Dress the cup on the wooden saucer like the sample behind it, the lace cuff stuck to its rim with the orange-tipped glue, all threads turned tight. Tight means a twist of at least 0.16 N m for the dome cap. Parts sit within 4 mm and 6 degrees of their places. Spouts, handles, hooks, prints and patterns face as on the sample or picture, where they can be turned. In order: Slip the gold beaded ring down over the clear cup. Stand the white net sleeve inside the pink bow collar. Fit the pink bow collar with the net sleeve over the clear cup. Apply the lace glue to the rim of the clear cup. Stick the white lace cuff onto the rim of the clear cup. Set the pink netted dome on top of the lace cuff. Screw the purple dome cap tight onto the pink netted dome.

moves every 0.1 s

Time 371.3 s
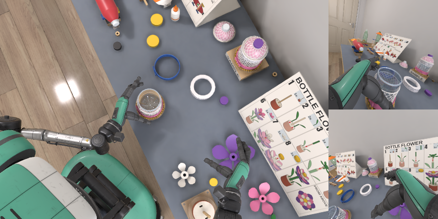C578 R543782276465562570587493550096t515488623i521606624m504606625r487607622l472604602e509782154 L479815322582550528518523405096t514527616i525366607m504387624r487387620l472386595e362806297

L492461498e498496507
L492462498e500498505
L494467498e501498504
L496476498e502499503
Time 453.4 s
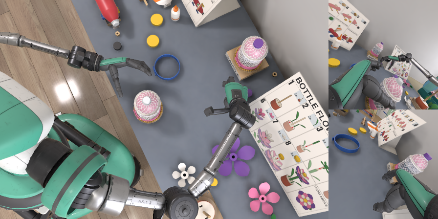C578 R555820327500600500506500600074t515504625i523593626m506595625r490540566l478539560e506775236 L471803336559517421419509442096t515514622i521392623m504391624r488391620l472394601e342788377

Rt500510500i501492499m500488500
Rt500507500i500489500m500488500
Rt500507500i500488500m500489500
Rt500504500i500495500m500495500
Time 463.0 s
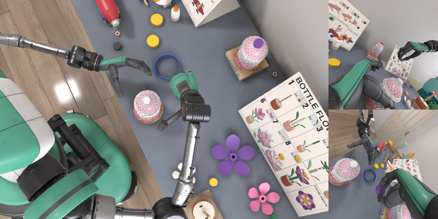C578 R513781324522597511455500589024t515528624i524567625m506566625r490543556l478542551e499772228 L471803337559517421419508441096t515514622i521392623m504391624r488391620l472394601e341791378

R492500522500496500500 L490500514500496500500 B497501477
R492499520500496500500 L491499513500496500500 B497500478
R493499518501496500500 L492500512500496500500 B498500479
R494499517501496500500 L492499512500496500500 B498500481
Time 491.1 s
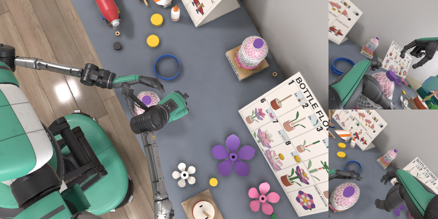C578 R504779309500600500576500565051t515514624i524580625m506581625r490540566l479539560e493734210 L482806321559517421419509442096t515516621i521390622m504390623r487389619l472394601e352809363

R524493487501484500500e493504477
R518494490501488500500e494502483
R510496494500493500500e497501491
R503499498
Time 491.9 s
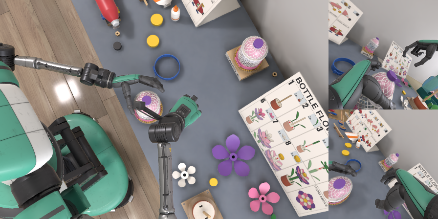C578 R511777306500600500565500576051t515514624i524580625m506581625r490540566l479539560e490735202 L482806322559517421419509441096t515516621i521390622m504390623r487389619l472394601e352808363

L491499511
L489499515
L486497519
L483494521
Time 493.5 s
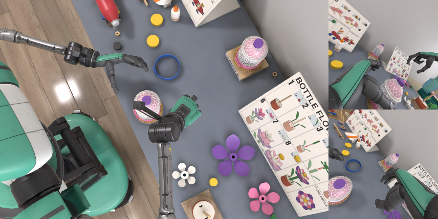C578 R510777306500600500565500576051t515514624i524580625m506581625r490540566l479539560e490735202 L469801339559517421419509441096t515516621i521390622m504390623r487389619l472394601e339786380

hold
hold
hold
hold
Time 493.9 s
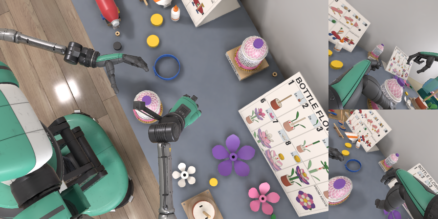C578 R510777306500600500565500576051t515514624i524580625m506581625r490540566l479539560e490735202 L469801339559517421419509441096t515516621i521390622m504390623r487389619l472394601e339786380

done
